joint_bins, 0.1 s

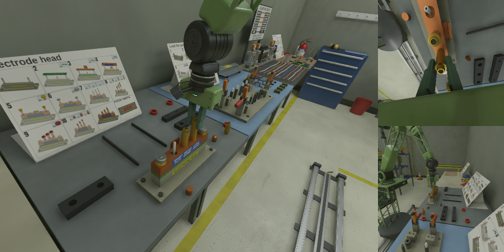R joints 5 33 118 0 28 78, 734 -65 139, 0 0 -100, 99 12 0, 21. Torso joints 683. Base. Camera 444 304 446, 54 -64 -55, -71 -70 12

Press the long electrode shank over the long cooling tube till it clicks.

128 128 128 128 128 128 0 128 128 128 128
